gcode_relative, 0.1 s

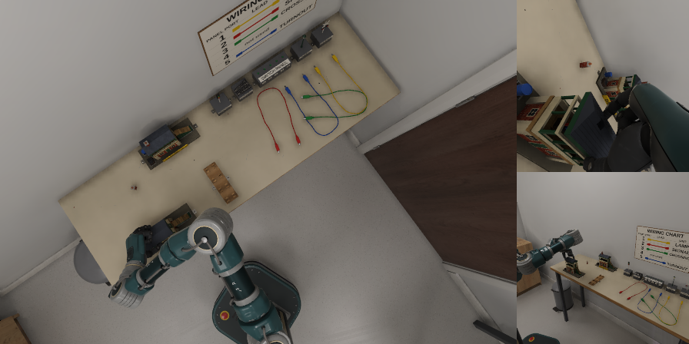R 519 -184 131, -19 -50 -85, 92 -39 2, 35, tips 14 13 125, 15 82 126, 6 45 63, -10 42 56, -22 41 51. Base. Camera 276 -451 1277, 6 -9 -99, -84 -54 0

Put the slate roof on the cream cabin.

G91 G1 X0.5 Y-0.1 Z-0.8 A0.0 B0.0 C0.6 S20.1
